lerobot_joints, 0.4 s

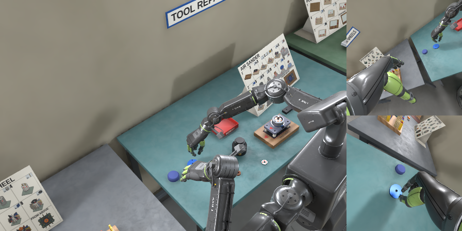R joints 94 5 -120 60 -54 32 153, 579 67 934, 0 0 -100, 42 91 0, 1, tips 15 35 124, 16 59 126, 6 43 74, -10 40 66, -21 39 59. L joints 97 88 -39 130 103 -106 44, 291 343 1248, 0 0 -100, -100 0 0, 96, tips 15 12 123, 21 -106 124, 4 -106 125, -13 -107 122, -28 -104 102. Torso joints 470. Base. Camera -199 862 2266, 55 -47 -69, -72 -69 -10
{"right_j1.pos": 93.9, "right_j2.pos": 5.5, "right_j3.pos": -120.0, "right_j4.pos": 60.5, "right_j5.pos": -53.5, "right_j6.pos": 31.7, "right_j7.pos": 153.1, "right_grip.pos": 1, "right_thumb_x.pos": 15.1, "right_thumb_y.pos": 35.1, "right_thumb_z.pos": 124.5, "right_index_x.pos": 15.8, "right_index_y.pos": 58.7, "right_index_z.pos": 125.8, "right_middle_x.pos": 6.4, "right_middle_y.pos": 43.4, "right_middle_z.pos": 74.0, "right_ring_x.pos": -9.8, "right_ring_y.pos": 40.1, "right_ring_z.pos": 66.2, "right_little_x.pos": -21.3, "right_little_y.pos": 38.8, "right_little_z.pos": 59.4, "left_j1.pos": 96.6, "left_j2.pos": 87.6, "left_j3.pos": -39.2, "left_j4.pos": 130.5, "left_j5.pos": 102.6, "left_j6.pos": -106.2, "left_j7.pos": 44.0, "left_grip.pos": 100, "left_thumb_x.pos": 15.1, "left_thumb_y.pos": 12.0, "left_thumb_z.pos": 123.1, "left_index_x.pos": 21.1, "left_index_y.pos": -105.7, "left_index_z.pos": 124.2, "left_middle_x.pos": 4.0, "left_middle_y.pos": -106.2, "left_middle_z.pos": 125.3, "left_ring_x.pos": -12.6, "left_ring_y.pos": -106.9, "left_ring_z.pos": 121.5, "left_little_x.pos": -28.2, "left_little_y.pos": -104.4, "left_little_z.pos": 102.2, "t1.pos": 470.4, "forward.pos": 0.0, "left.pos": 0.0, "turn_left.pos": 0.0}

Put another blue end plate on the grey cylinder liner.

{"right_j1.pos": 88.0, "right_j2.pos": -0.7, "right_j3.pos": -120.2, "right_j4.pos": 50.1, "right_j5.pos": -53.6, "right_j6.pos": 30.7, "right_j7.pos": 152.0, "right_grip.pos": 1, "right_thumb_x.pos": 15.0, "right_thumb_y.pos": 34.5, "right_thumb_z.pos": 124.5, "right_index_x.pos": 16.0, "right_index_y.pos": 59.2, "right_index_z.pos": 125.5, "right_middle_x.pos": 6.4, "right_middle_y.pos": 43.4, "right_middle_z.pos": 74.1, "right_ring_x.pos": -9.9, "right_ring_y.pos": 40.3, "right_ring_z.pos": 65.9, "right_little_x.pos": -21.0, "right_little_y.pos": 38.8, "right_little_z.pos": 59.4, "left_j1.pos": 96.6, "left_j2.pos": 87.5, "left_j3.pos": -39.2, "left_j4.pos": 130.5, "left_j5.pos": 102.7, "left_j6.pos": -106.3, "left_j7.pos": 44.3, "left_grip.pos": 100, "left_thumb_x.pos": 15.0, "left_thumb_y.pos": 12.0, "left_thumb_z.pos": 123.1, "left_index_x.pos": 21.1, "left_index_y.pos": -105.6, "left_index_z.pos": 124.2, "left_middle_x.pos": 4.0, "left_middle_y.pos": -106.2, "left_middle_z.pos": 125.3, "left_ring_x.pos": -12.6, "left_ring_y.pos": -106.9, "left_ring_z.pos": 121.5, "left_little_x.pos": -28.2, "left_little_y.pos": -104.3, "left_little_z.pos": 102.2, "t1.pos": 470.4, "forward.pos": 0.1, "left.pos": -0.1, "turn_left.pos": 0.0}
